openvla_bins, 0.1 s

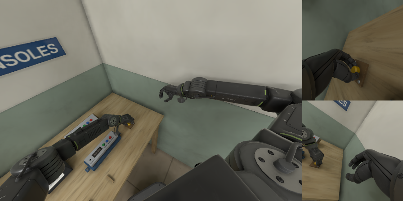R 71 -12 568, -31 59 74, -62 -72 31, 20, tips 12 23 104, 20 56 106, 5 56 105, -9 34 56, -18 33 50. L -163 170 746, -9 49 86, -87 39 -31, 17, tips 13 -24 104, 20 -53 105, 5 -55 105, -8 -34 51, -17 -33 46. Base. Head -25 45. Camera 1472, 0 -70 -71

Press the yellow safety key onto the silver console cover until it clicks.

128 128 128 128 128 128 62 128 128 128 128 128 128 128 128 128 128 128 128 128 128 128 126 125 123 128 128 128 7 128 128 128 128 128 128 128 128 128 128 128 127 128 128 128 128 128 128 128 128
